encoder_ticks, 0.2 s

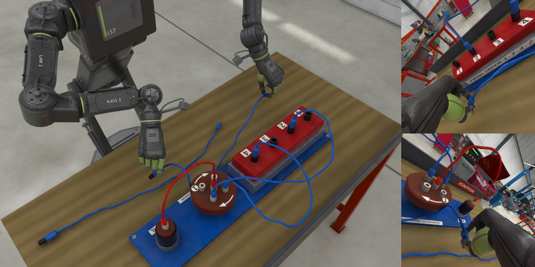R joints 79 36 -96 106 32 -97 103, 534 -200 119, 12 -18 -98, 84 -51 19, 6, tips 16 32 124, 15 61 125, 6 45 63, -10 42 56, -22 41 51. L joints 90 60 -106 105 52 -60 65, 525 306 115, -6 7 -100, -99 -12 5, 3, tips 16 -34 124, 16 -59 125, 6 -45 63, -10 -43 55, -22 -42 50. Torso joints 441. Base. Camera 1082 -522 1004, -49 44 -76, 67 75 0
2943,2459,955,3253,2409,943,3215,6,16,32,124,15,61,125,6,45,63,-10,42,56,-22,41,51,3074,2727,843,3243,2638,1365,2785,3,16,-34,124,16,-59,125,6,-45,63,-10,-43,55,-22,-42,50,441,0,0,2048

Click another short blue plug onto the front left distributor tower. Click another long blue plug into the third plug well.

2943,2460,955,3252,2409,944,3215,0,17,45,120,17,47,121,6,45,63,-10,42,57,-21,41,51,3075,2726,844,3243,2639,1365,2785,0,17,-47,120,18,-47,120,6,-45,63,-11,-44,55,-22,-42,50,441,1,51,2048
